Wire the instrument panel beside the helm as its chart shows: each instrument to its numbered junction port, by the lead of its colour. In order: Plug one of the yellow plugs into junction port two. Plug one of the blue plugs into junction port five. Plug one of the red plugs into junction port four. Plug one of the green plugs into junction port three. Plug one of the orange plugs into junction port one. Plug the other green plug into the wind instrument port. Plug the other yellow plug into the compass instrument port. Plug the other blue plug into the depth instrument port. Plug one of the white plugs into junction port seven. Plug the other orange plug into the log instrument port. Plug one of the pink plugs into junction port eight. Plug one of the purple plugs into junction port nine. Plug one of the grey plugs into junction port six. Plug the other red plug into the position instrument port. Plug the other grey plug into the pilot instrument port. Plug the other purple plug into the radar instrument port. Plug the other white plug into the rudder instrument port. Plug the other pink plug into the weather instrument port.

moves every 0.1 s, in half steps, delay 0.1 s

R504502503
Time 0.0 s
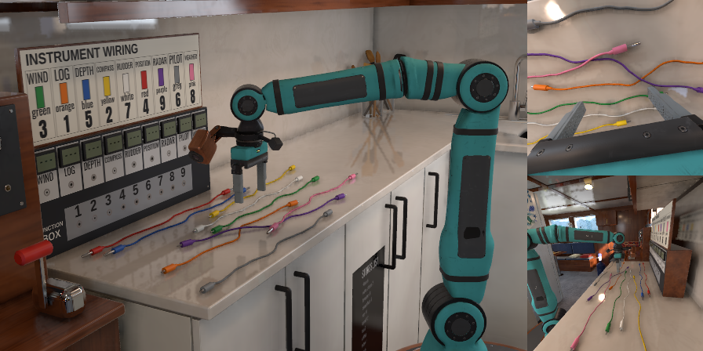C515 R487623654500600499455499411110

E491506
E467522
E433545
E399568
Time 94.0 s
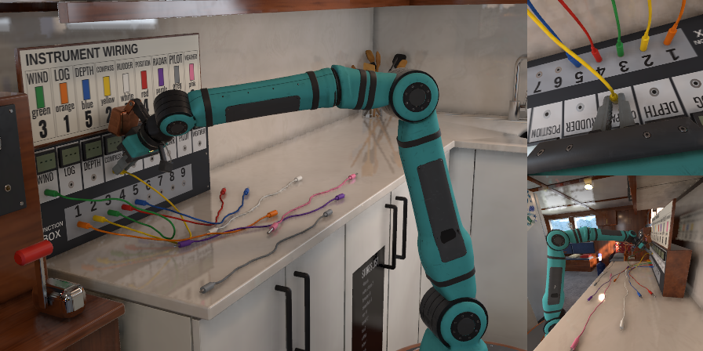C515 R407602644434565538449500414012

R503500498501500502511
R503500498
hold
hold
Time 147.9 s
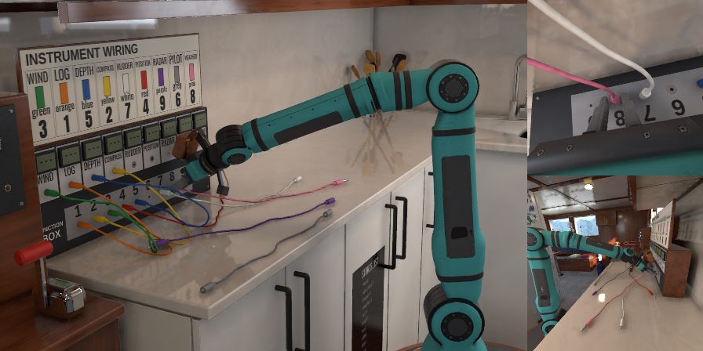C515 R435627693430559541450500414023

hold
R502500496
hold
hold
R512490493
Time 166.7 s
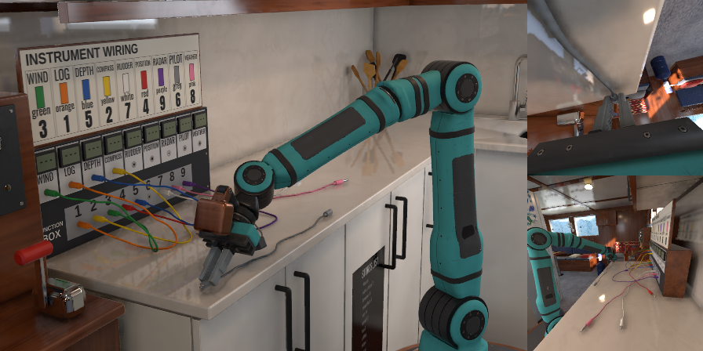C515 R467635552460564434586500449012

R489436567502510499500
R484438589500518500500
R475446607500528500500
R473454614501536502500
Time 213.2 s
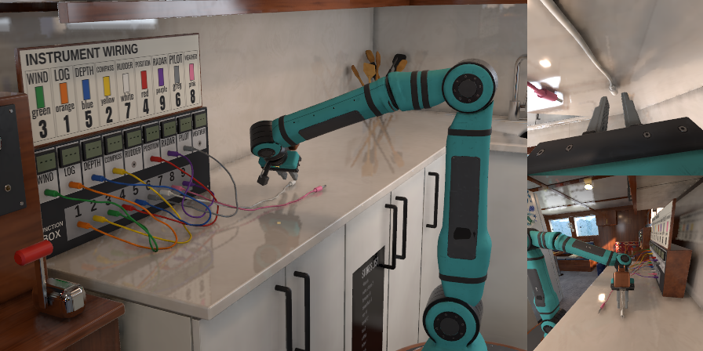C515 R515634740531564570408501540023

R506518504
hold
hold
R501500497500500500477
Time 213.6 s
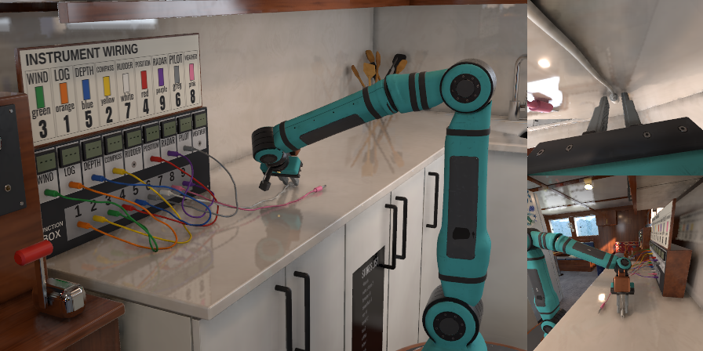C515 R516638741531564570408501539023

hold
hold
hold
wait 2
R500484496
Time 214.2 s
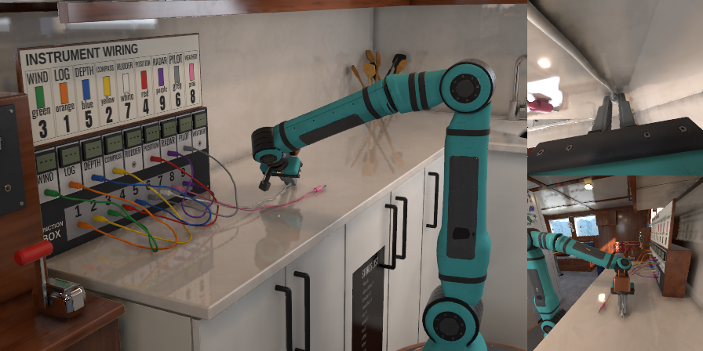C515 R516638741531564570408501539013

R499468492
R494444485
R486428478
R473414463
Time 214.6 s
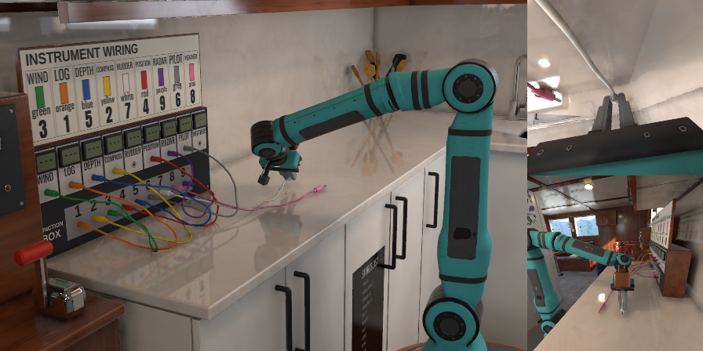C515 R515632739531565570408501539013

R458406448500498500500
R441412434500490500500
R430424421500480500500
R422440415500470500500
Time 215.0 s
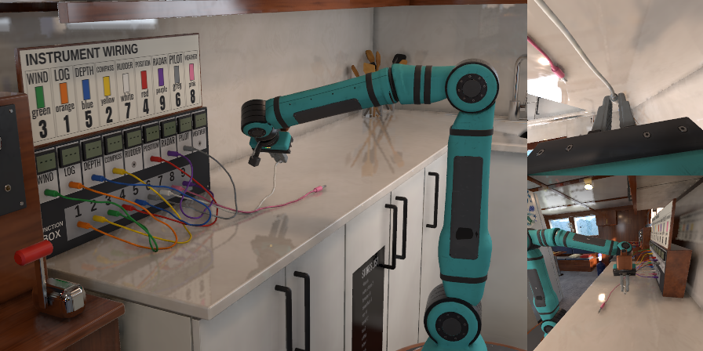C515 R507616730528565571407501536013

R421450412501462502500
R420456414501456502500
R423458417500452502500
R423460417500450500500
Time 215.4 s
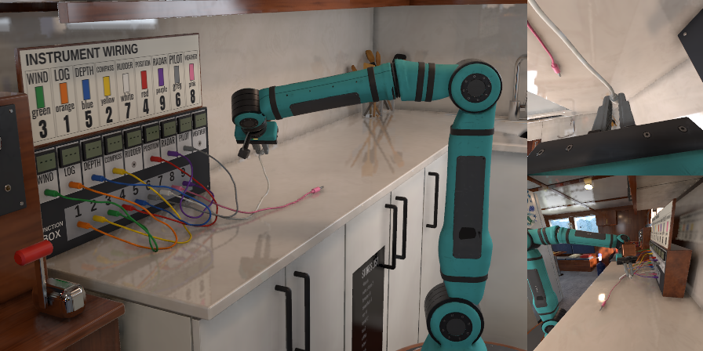C515 R493607716512564576401501515013

R424462418500450500500
R423466417500450502500
R423470415500450502500
R421476413500450502500
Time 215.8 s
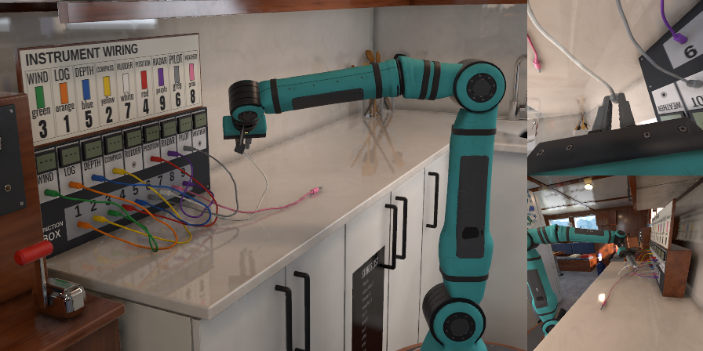C515 R479600702489564576401501485013

R421480412500452502500
R420484413499452502500
R420486412499450502500
R420490410500450500500
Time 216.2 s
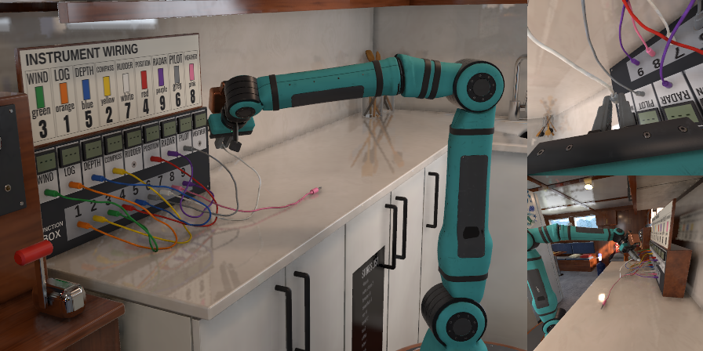C515 R465597687468564570409501458013

R420490410499450502500
R420492409499450502500
R420494409499450502500
R417494406499452502500
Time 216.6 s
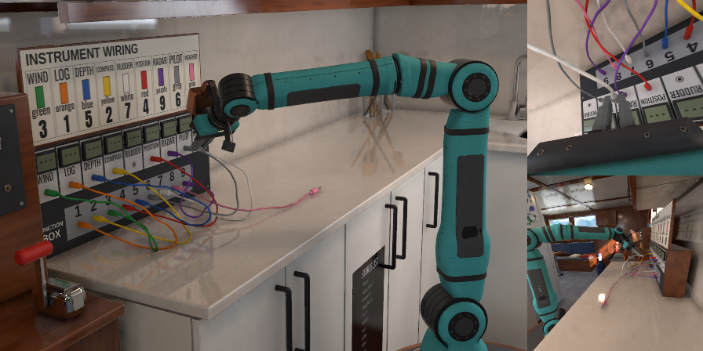C515 R451595672449564557425501433013

R413498406499454501500
R409508415500462503500
R408520432501470502500
R417534468500482500500
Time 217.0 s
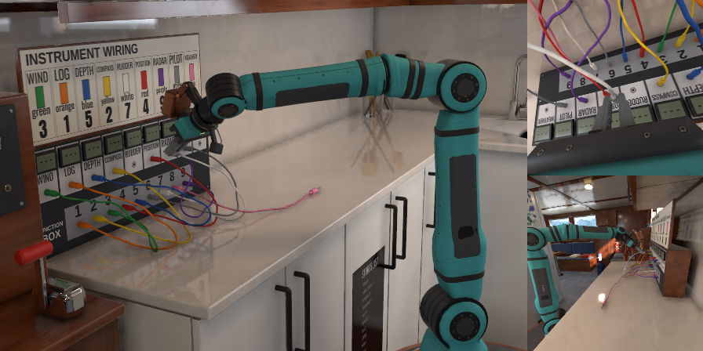C515 R435595656436564543444500417013

R431542499
R450538518498496501500
R466526520
R481510511
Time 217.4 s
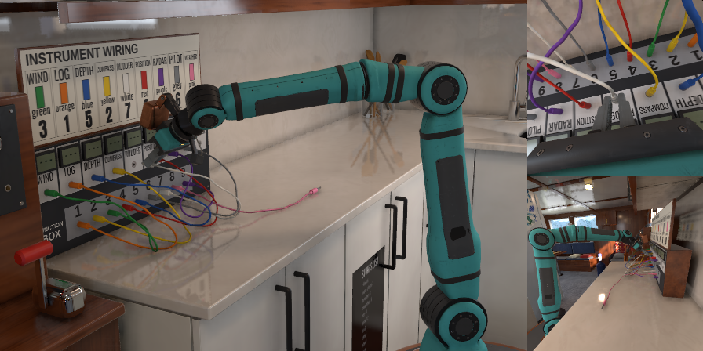C515 R423601656434564539450500414013

R493504504
hold
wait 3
R502500499
R498500501
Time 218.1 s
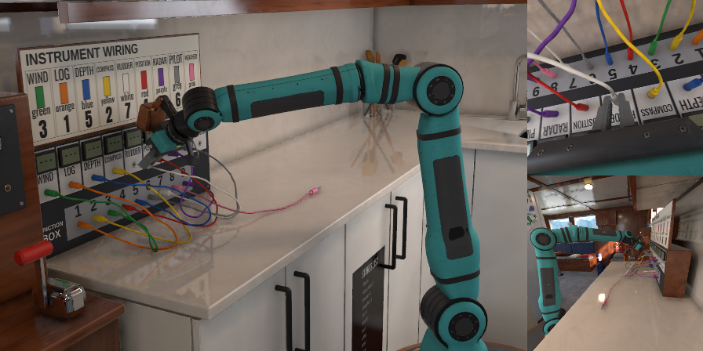C515 R421602657434564538450500414013

R494500501
R492500502
R492500502
R493500504
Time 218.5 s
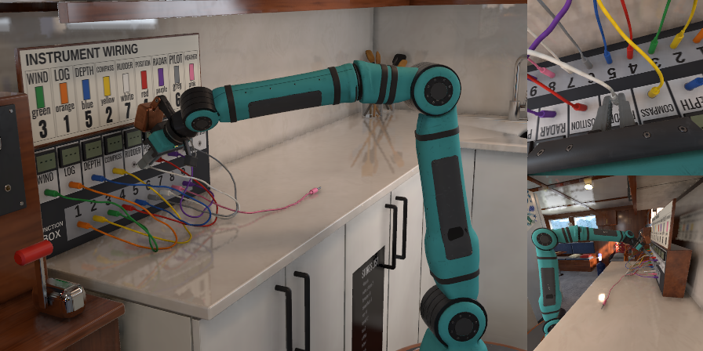C515 R420602658434564538450500414013

R493500504
R493500504
R493498504
R491498505
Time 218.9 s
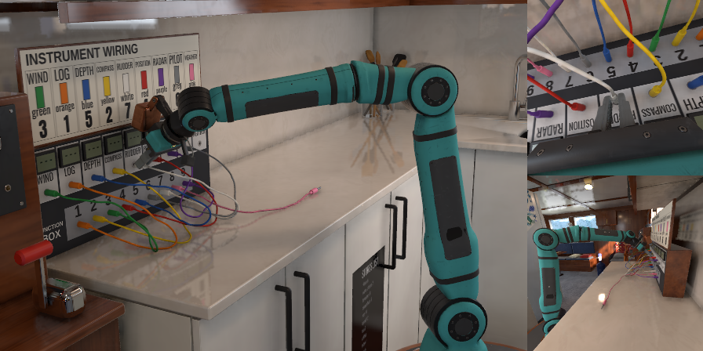C515 R418602659434565538450500414013

R490498506
R489500504
R489500504
hold
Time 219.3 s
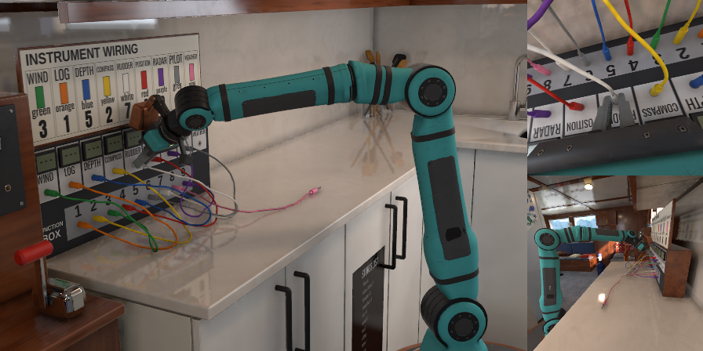C515 R417602660434565538450500414013

hold
R497500499
R501500497502498503514
R502500499502498503510
R503500498
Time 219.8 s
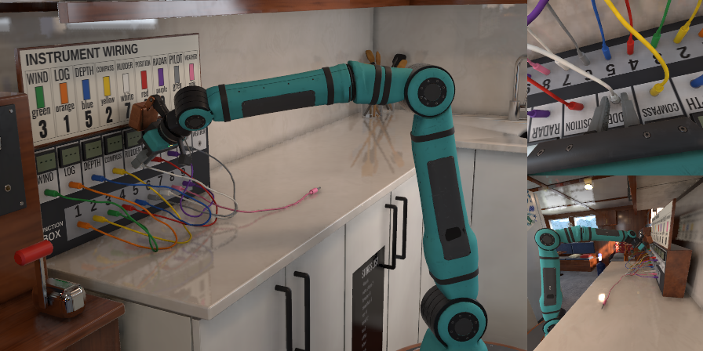C515 R416602660434565538450500413025

hold
hold
hold
hold
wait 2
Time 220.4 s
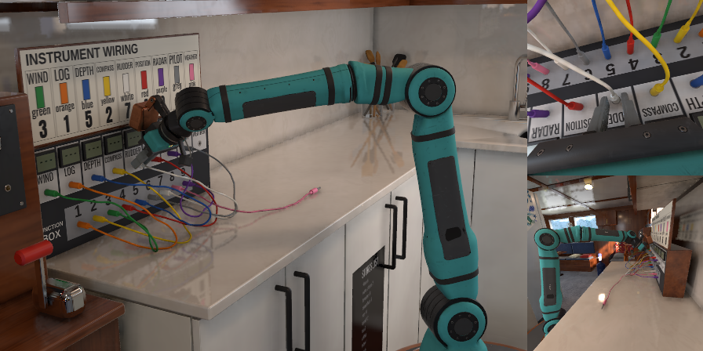C515 R416602660433564538450500413023

R505500497
hold
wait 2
R512490493
R525480488
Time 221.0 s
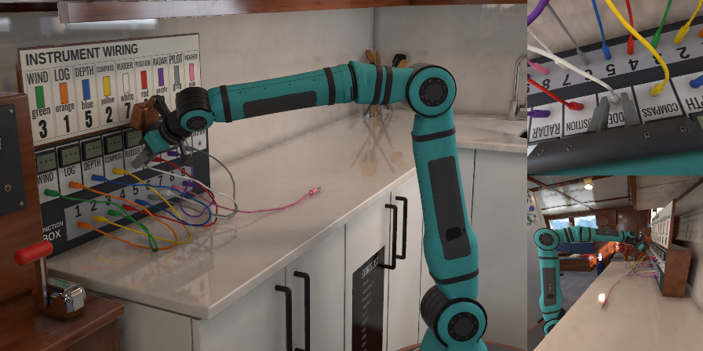C515 R417602660433564538450500413023

R545464481500502500500
R562458479500504500500
R585460491500512500500
R600472509500522500500
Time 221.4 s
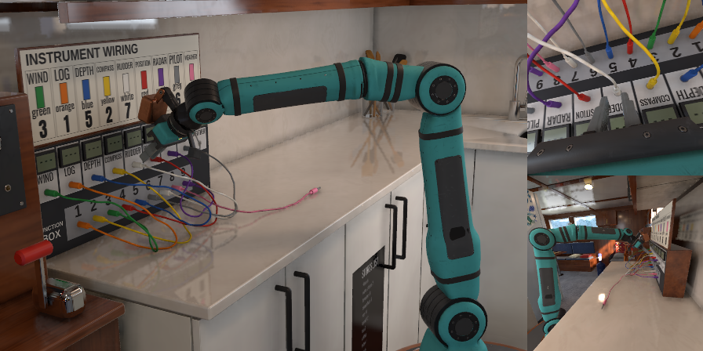C515 R424596657434564539449500414023

R603488527500534500500
R596500537499542498500
R586510539499546498500
R582512538500548497500
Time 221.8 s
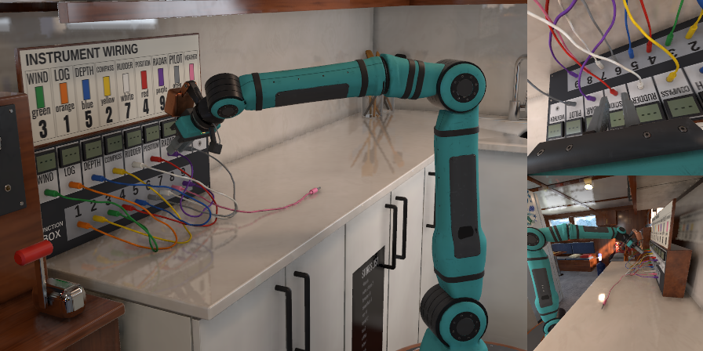C515 R441594662443564551433500426023

R578516538501548499500
R577518537501550499500
R577522537500548500500
R578522535501548498500
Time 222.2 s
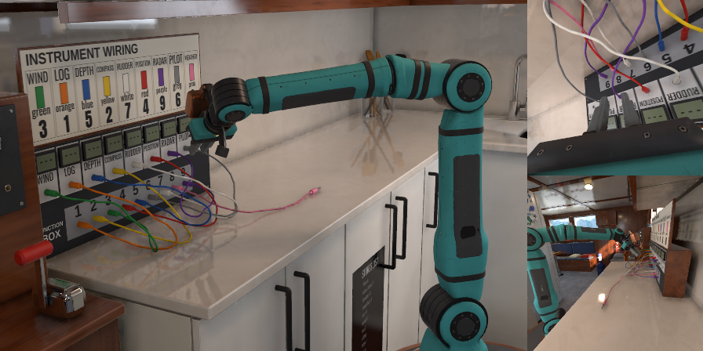C515 R454597669459564565415500448023

R578522537501548498500
R578522536501550498500
R577524535499550497500
R577524535501548498500
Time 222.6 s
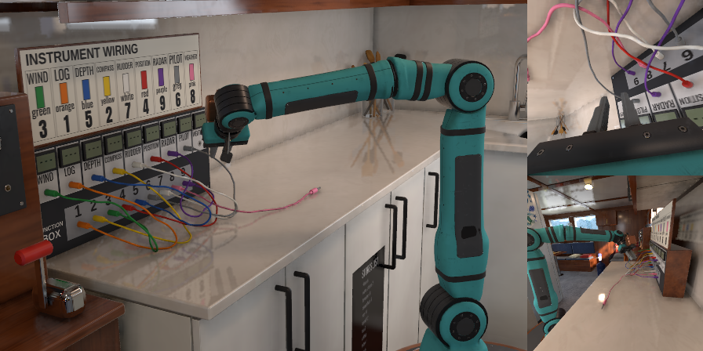C515 R467601676480564574404500474023

R576524536500548498500
R577524537500548500500
R577522535500548500500
R577522535500548500500
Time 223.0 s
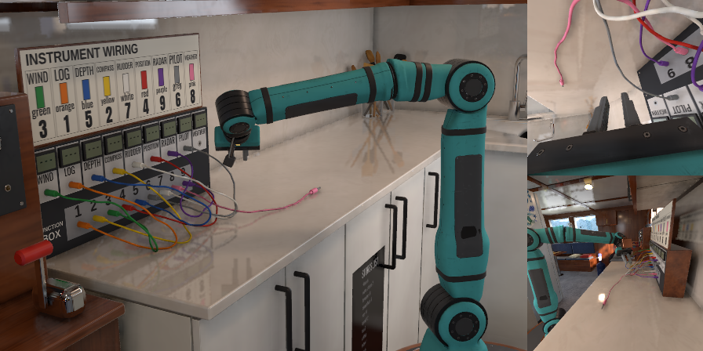C515 R480605682501564577400500502023

R576524534500548498500
R575524535500548498500
R576524534500548498500
R578524535499548498500
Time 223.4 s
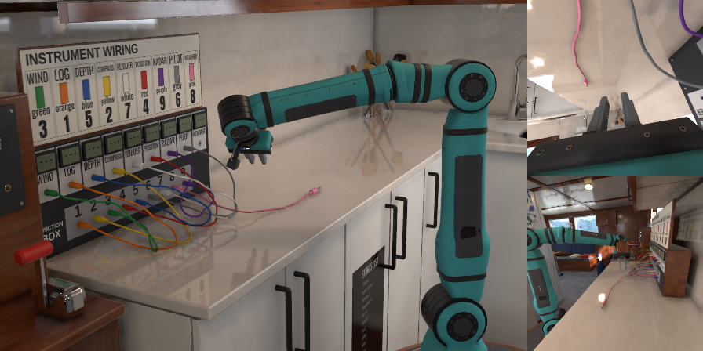C515 R493609689523564573404500530023

R585526538499548498500
R587526541500544500500
R586526539500534500500
R577522535500524500500
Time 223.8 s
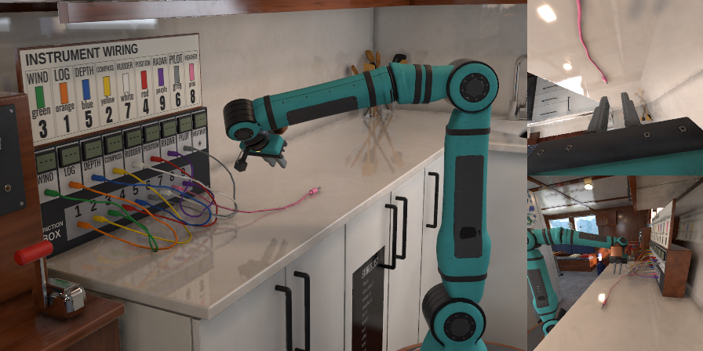C515 R508613695542564564416500554023

R562518528
R545514522
R526508511500502500500
R512504503
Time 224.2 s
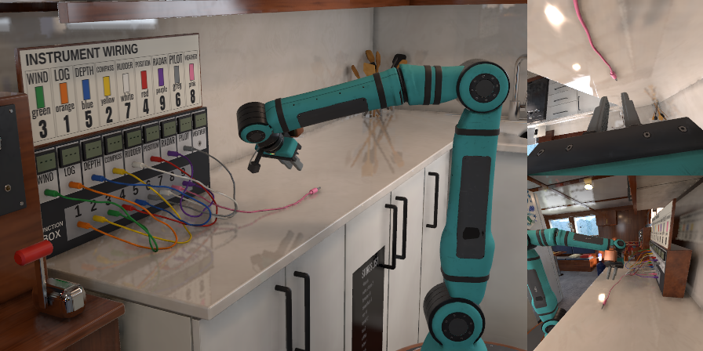C515 R518616701547564561420500561023

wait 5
R500500497
hold
hold
R508506507500496500500
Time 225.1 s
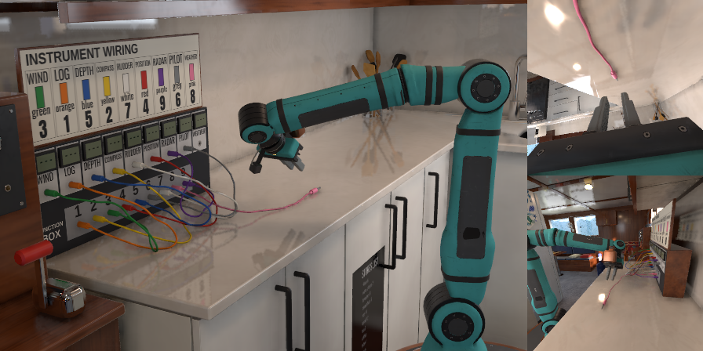C515 R518616701547564561421500561023

R515516516500490500500
R525530529500484500500
R533540538501482502500
R543554551501486502500
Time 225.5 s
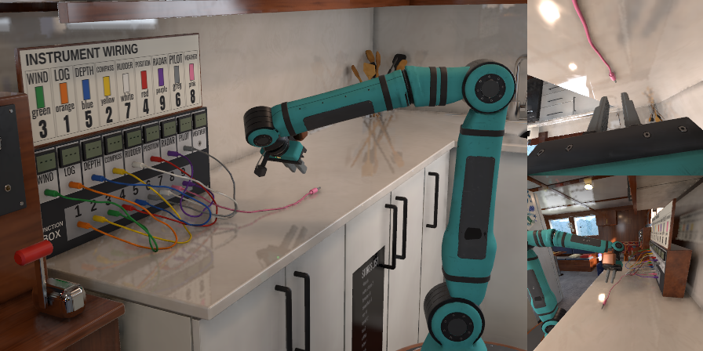C515 R521620704543564563417501556023

R548564559
R543570553
R534566540
R522556524
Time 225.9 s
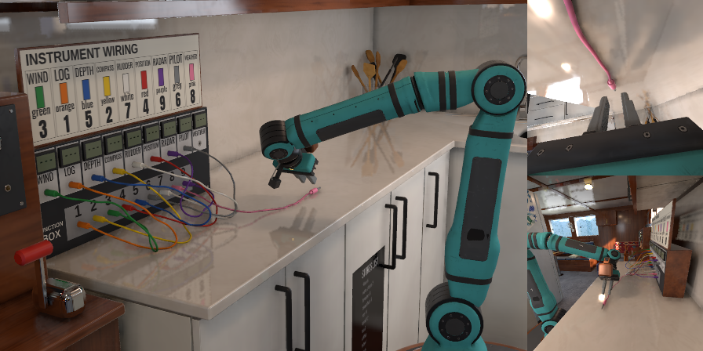C515 R528631714540564565415500552023

R513540513
R508524505
hold
hold
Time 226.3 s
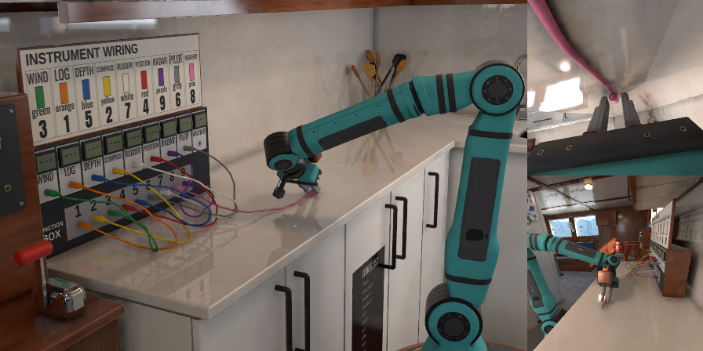C515 R530638717540564565415500552023

R501500497500500500477
hold
hold
hold
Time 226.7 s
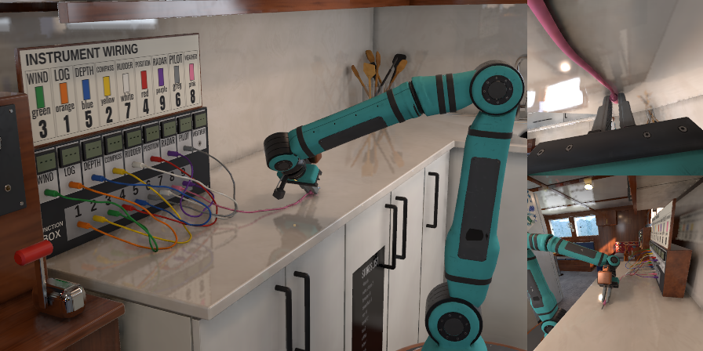C515 R530638717540564565415500552013

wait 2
R500484496
R496468493
R482448490500496500500
R469438488500490500500
R455434487502478499500
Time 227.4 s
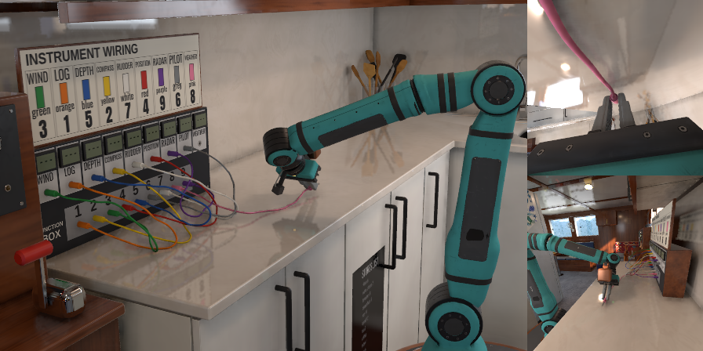C515 R529633716540564565414500552013

R447438489502468499500
R445448491501458502500
R446460493501454502500
R448466495501452502500
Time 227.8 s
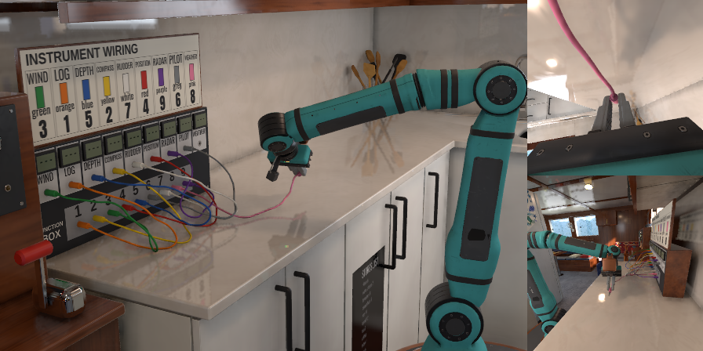C515 R520623715529564571407501537013

R450470493500452500500
R449470494500452500500
R448470494500452502500
R447470493500454502500
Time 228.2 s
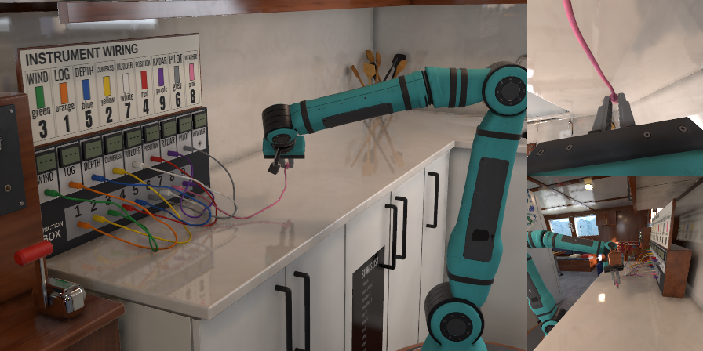C515 R511617714508564576400501509013

R448470493500452502500
R448470491500452502500
R449470492500452502500
R449470492500452502500
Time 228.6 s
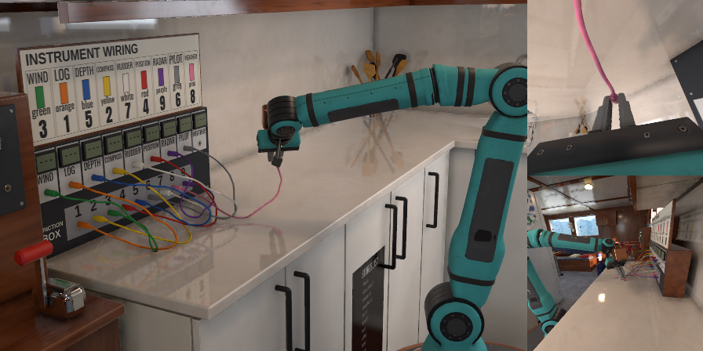C515 R501612713486564575402501481013

R448470492499452502500
R449470493501452503500
R449470491501452503500
R450470492502452501500
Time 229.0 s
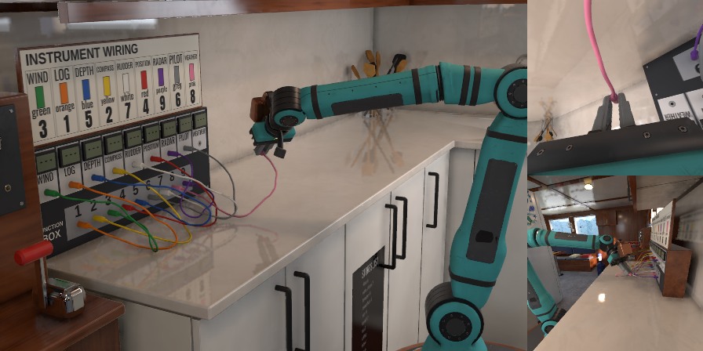C515 R492607712465565568411501454013

R449470492499452502500
R449470493499454502500
R444474495499454502500
R435476499501454501500
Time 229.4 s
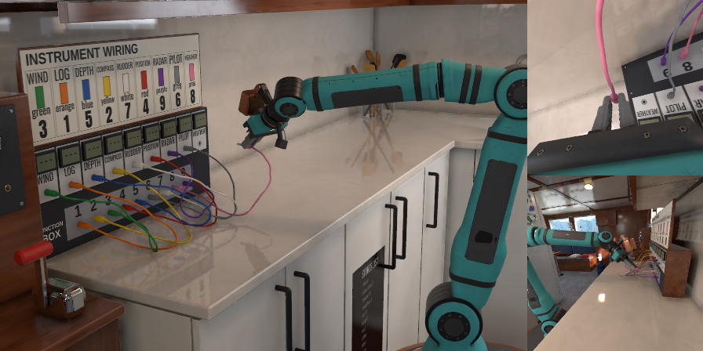C515 R482602711448565555428501431013

R425482504501458501500
R424500514500470503500
R432518521498484501500
R447524524
